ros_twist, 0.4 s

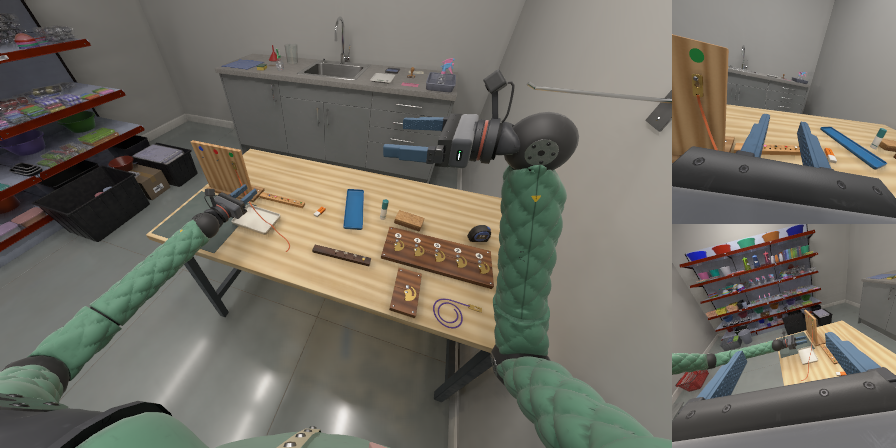R 601 -33 539, 30 94 -16, 95 -30 1, 110. L 851 463 166, 93 -37 6, -37 -93 -2, 40. Camera 141 17 754, 70 11 -71, 16 -99 0

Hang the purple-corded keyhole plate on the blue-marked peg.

right_twist: {linear: {x: 0.002, y: 0.001, z: -0.001}, angular: {x: 0.00, y: 0.00, z: 0.00}}
right_gripper: {position: 0.110}
left_twist: {linear: {x: -0.116, y: -0.255, z: -0.016}, angular: {x: 0.18, y: 0.49, z: -0.84}}
left_gripper: {position: 0.040}
